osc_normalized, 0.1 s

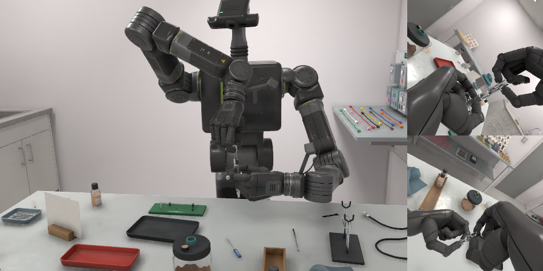R 443 -40 220, 7 3 -100, 92 -38 5, 2, tips 17 34 107, 18 58 109, 6 44 74, -10 40 66, -21 39 60. L 436 -44 172, -67 -74 11, -74 67 2, 0, tips 19 -35 106, 19 -55 108, 7 -45 63, -10 -43 56, -22 -42 51. Base. Camera 1378 -68 502, -97 -5 -24, -4 100 -4

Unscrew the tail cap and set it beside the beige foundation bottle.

[0.000, 0.003, 0.000, -0.001, -0.004, 0.128, 0.98, 0.006, 0.020, -0.011, 0.007, -0.006, -0.005, 0.000, 0.000, 0.000, 0.000, 0.000, 0.000, -0.001, 0.000, -0.007, 0.000, 0.000, 0.000, 0.000, 0.000, 0.000, 1.00, 0.000, 0.000, 0.000, 0.000, 0.000, 0.000, 0.000, 0.000, 0.000, 0.000, 0.000, 0.000, 0.000, 0.000, 0.000, 0.000, 0.000, 0.000]
